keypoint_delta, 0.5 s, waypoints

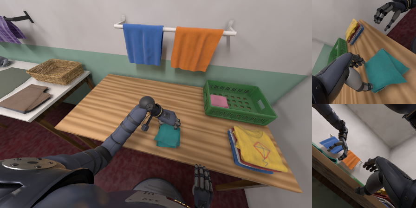R 204 607 99, 20 10 97, -13 -98 13, 69, tips 15 5 125, 21 89 126, 4 89 126, -13 89 122, -27 87 110. L 71 542 315, 8 97 22, -96 2 28, 69, tips 15 -5 124, 21 -89 126, 4 -89 125, -13 -90 122, -27 -91 109. Base. Head 14 48. Camera 626, 0 74 67, 100 0 0

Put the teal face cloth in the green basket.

R505513509486513499516503500t500499500i500501500m500502500r500502500l499504499 L517530528484507460493507457t500500500i500500500m500500500r500500500l500499500 B500500500 E499500
